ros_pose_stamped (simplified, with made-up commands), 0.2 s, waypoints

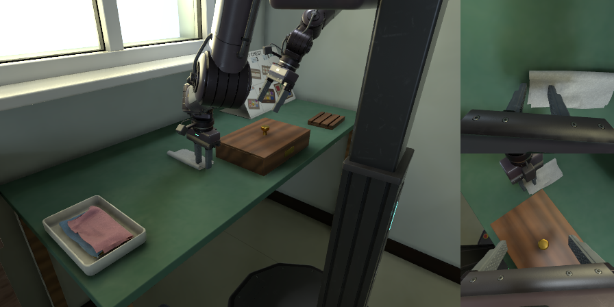R 274 -181 184, 27 38 -88, 82 -57 0, 110. L 389 22 13, 4 -1 -100, 99 -15 4, 38. Base. Camera -196 668 482, 53 -72 -45, -81 -59 0
right_pose: {position: {x: 0.2739, y: -0.1811, z: 0.1836}, orientation: {x: -0.861, y: -0.448, z: -0.214, w: 0.110}}
right_gripper: {position: 0.1100}
left_pose: {position: {x: 0.3887, y: 0.0217, z: 0.0133}, orientation: {x: 0.757, y: 0.653, z: 0.015, w: 0.017}}
left_gripper: {position: 0.0376}
base: {forward: 0.0000, left: 0.0000, turn_left: 0.000}

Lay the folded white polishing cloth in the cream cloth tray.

right_pose: {position: {x: 0.2744, y: -0.1815, z: 0.1834}, orientation: {x: -0.861, y: -0.448, z: -0.214, w: 0.111}}
left_pose: {position: {x: 0.3916, y: 0.0203, z: 0.0117}, orientation: {x: 0.757, y: 0.653, z: 0.014, w: 0.015}}
left_gripper: {position: 0.0293}
base: {forward: -0.0001, left: 0.0000, turn_left: 0.000}
